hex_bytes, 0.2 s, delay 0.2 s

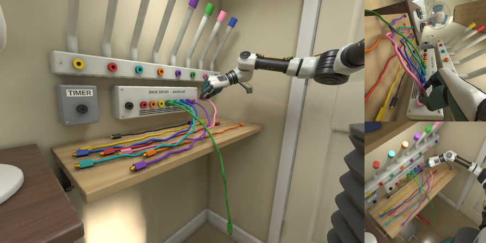R 103 55 842, -59 70 40, -73 -24 -64, 4, tips 16 34 124, 15 60 125, 7 46 61, -10 43 55, -22 42 50. Base. Camera 979, 1 20 98, 100 -3 0

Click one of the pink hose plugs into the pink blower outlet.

7FF80080F800800800FFF800800800800800800800800800800800800800800800800800800
